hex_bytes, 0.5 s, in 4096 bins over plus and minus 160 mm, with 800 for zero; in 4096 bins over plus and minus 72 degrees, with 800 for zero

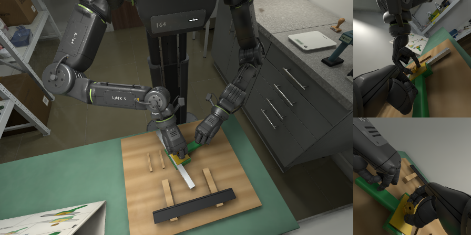R -5 559 289, 0 100 0, 50 0 -87, 20, tips 10 21 104, 20 54 105, 5 53 105, -9 36 47, -18 36 43. L 66 572 330, -25 93 -27, 64 37 67, 0, tips 18 -37 68, 15 -37 103, 5 -36 62, -9 -34 56, -19 -33 51. Base. Camera 613, -2 79 61, 100 2 0

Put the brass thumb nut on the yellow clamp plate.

8008008007FD801824F0080F8077FE800800800800800800800800800800800800800800800800800800FFF800800800800800800800800800800800800800800800800800800
